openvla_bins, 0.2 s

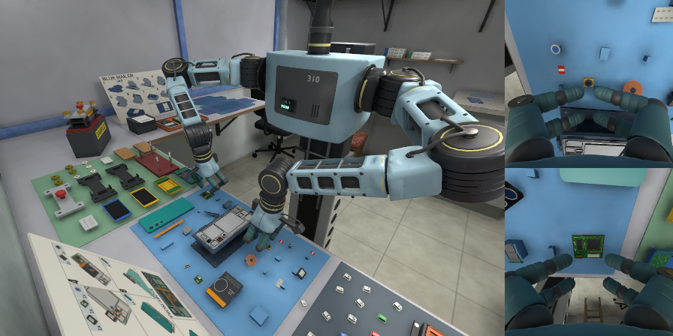R -148 74 826, 9 80 60, -78 -32 54, 37, tips 19 -27 111, 19 26 111, -19 26 111, -19 -26 111. L 29 198 624, -12 81 58, -59 41 -69, 10, tips 19 13 109, 19 -13 109, -19 -13 109, -19 13 109. Base. Camera 506, 0 -86 -52

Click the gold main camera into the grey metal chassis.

128 128 128 128 128 128 83 128 128 128 128 128 128 128 128 128 128 128 128 128 133 132 128 128 128 24 128 128 128 128 128 128 128 128 128 128 128 128 128 128 128
